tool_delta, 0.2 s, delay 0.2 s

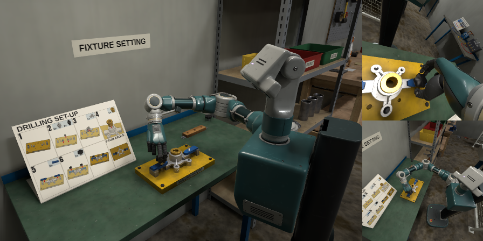R -83 580 909, -1 100 0, 20 0 -98, 48, tips 15 15 124, 24 78 125, 7 78 125, -10 40 66, -21 39 59. Base. Camera 678, 0 42 91, 100 0 0

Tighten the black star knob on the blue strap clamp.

R499500500500501427489t500506500i500496500m500495500r500500499l499500500 B500500500
